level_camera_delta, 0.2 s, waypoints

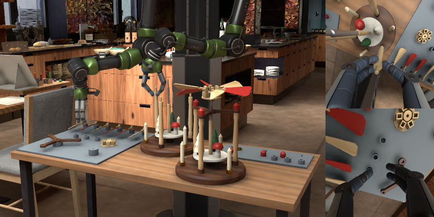R -364 441 1886, 0 100 -7, 4 -7 -100, 29, tips 0 -24 146, 12 22 147, -12 22 146. L -36 320 1839, 11 99 -2, -98 11 15, 6, tips 0 12 144, 12 -11 145, -12 -11 145. Base. Camera 539, 0 21 98, 100 1 0

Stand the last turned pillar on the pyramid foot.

R500500500500500500500t500500500i500500500m500500500 L501506500500500500494t500483492i500514494m500515494 B500500500
